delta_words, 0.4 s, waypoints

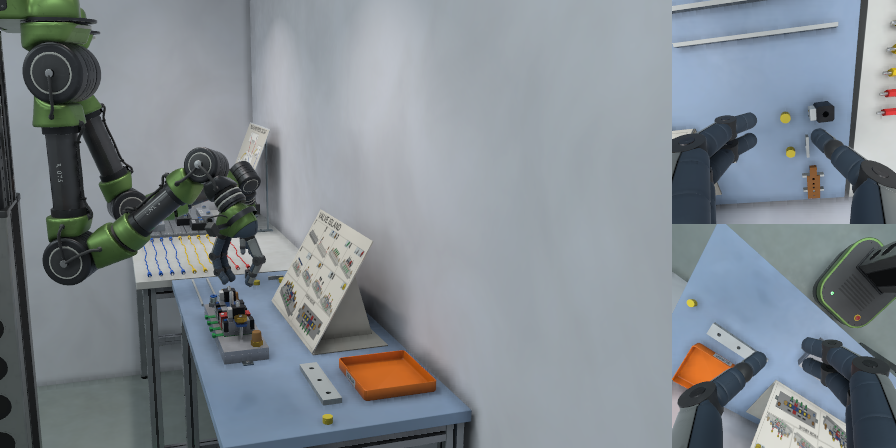R -200 412 1426, 0 100 0, -88 0 47, 35, tips 0 -26 146, 12 26 146, -12 26 147. L -275 529 2166, 0 100 -2, -10 1 99, 54, tips 0 36 146, 12 -35 146, -12 -35 147. Base. Camera 1453, 0 21 98, 100 0 0

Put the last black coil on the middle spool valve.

R right 0 tipaway 0 open 1t500500500i500500501m500500500 L right 1 down 67 away 66 tipaway 1 ccw 14 open 1t500500500i500500500m500500500 B500500500
